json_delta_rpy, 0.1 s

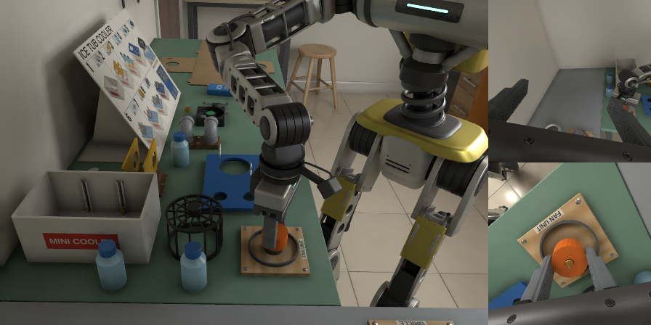R 462 -30 47, 0 0 -100, 93 38 0, 44. L 324 273 480, 86 -41 -29, -50 -75 -43, 110. Base. Camera 882 278 518, -62 -57 -54, -69 72 4

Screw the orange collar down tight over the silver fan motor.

{"right": {"rotation": {"roll": 0.1, "pitch": 0.0, "yaw": -12.2}, "grip": 0.34}}
